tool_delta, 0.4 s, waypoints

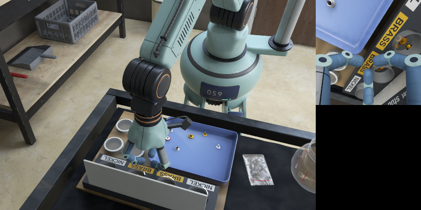R -21 610 481, 0 100 -1, -31 -1 -95, 18, tips 0 -17 132, 15 8 132, -15 9 132. Base. Camera 668, 0 66 75, 100 0 0

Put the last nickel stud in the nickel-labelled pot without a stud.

R545402513501500494501t500500500i500500500m500500500 B500500500
